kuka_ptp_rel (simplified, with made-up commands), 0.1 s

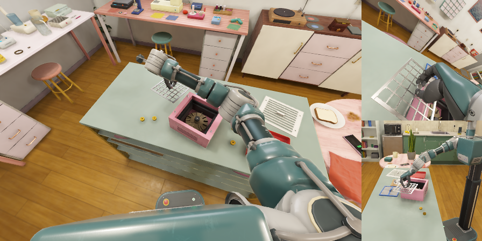R joints 65 12 -66 79 24 -101 86, 646 -3 183, 0 1 -100, 82 -57 -1, 11, tips 16 31 124, 25 56 126, 7 57 125, -10 43 56, -22 41 51. Torso joints 760. Base. Head -5 58. Camera 124 -7 667, 52 -4 -85, -9 -100 0

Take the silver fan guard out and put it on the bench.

PTP_REL {A1 0.09, A2 -1.65, A3 -0.14, A4 -3.11, A5 -0.43, A6 1.02, A7 0.14}
GRIP(0.0)
